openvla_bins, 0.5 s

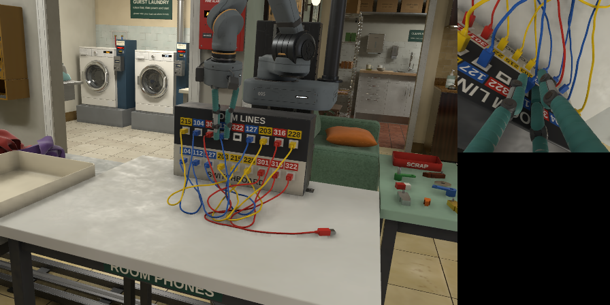R -24 -53 1114, -5 93 36, -49 29 -82, 22. Base. Camera 396, 5 -96 -26

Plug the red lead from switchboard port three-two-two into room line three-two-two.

127 120 116 128 128 129 52 128 128 128
